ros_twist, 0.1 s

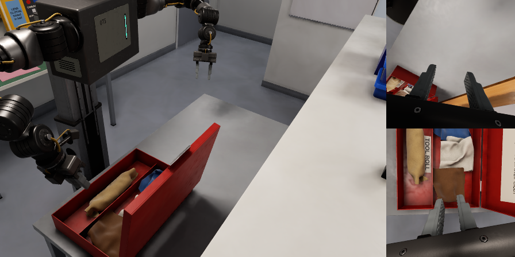R 323 -492 274, 25 31 -91, 96 5 28, 22. L 392 340 261, 13 -38 -91, 94 35 -1, 49. Base. Camera 802 -933 941, -26 76 -60, 93 37 7

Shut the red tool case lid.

right_twist: {linear: {x: 0.002, y: -0.002, z: 0.053}, angular: {x: 0.25, y: -0.03, z: -0.33}}
right_gripper: {position: 0.022}
left_twist: {linear: {x: 0.000, y: 0.000, z: 0.000}, angular: {x: 0.00, y: 0.00, z: 0.00}}
left_gripper: {position: 0.049}
cmd_vel: {linear: {x: 0.000, y: 0.000}, angular: {z: 0.00}}
